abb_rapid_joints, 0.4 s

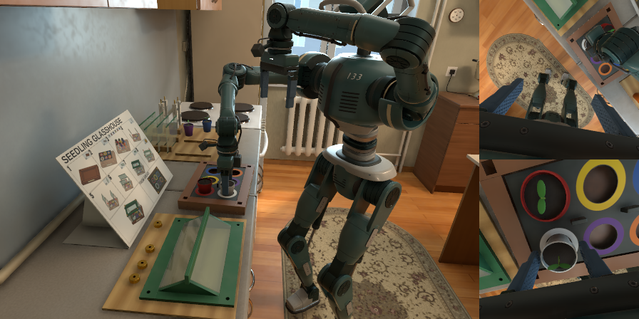R joints 92 17 -112 80 -84 70 99, 504 -65 61, -1 0 -100, -61 -79 0, 63. L joints 126 21 -97 90 -57 96 -111, 414 53 378, 0 0 -100, 0 -100 0, 110. Torso joints 444. Base. Camera 940 757 596, -46 -78 -42, -87 50 2
T_ROB_R: MoveAbsJ [91.9,17.2,-111.5,79.8,-83.8,69.7,98.6], vmax, fine, tool0;
T_ROB_R: g_MoveTo 63.0;
T_ROB_L: MoveAbsJ [126.0,21.5,-96.9,90.4,-56.5,96.5,-111.1], vmax, fine, tool0;
T_ROB_L: g_MoveTo 110.0;
Set_torso [443.8];
Set_base [0.0,0.0,0.0];

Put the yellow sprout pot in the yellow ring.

T_ROB_R: MoveAbsJ [100.8,24.5,-109.6,89.3,-79.2,75.2,99.3], vmax, fine, tool0;
Set_base [0.0,0.1,0.0];
